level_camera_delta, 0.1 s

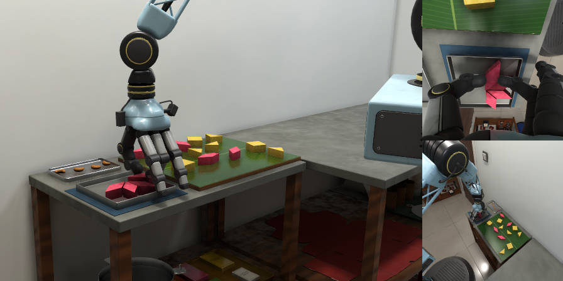R -143 356 1088, 3 100 -2, 70 -3 -71, 21, tips 0 -24 158, 30 97 176, 0 20 161, -30 97 176. Camera 1174, 1 24 97, 100 -2 0

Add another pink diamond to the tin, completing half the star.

R500507499500500500485t500506498i500500500m500492496r500500500
